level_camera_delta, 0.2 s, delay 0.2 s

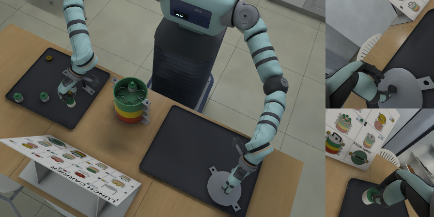R -285 1011 603, 0 100 0, -86 0 -52, 1, tips 13 31 104, 13 52 105, 5 37 57. L 330 1061 294, 0 100 0, 55 0 83, 30, tips 13 -18 104, 20 -60 105, 5 -60 105. Base. Camera 1125, 7 87 49, 100 -8 0

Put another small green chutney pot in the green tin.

R560430493501512500499t501510497i502489496m500500497 L500500500500500500499t500500500i500500500 B500500500
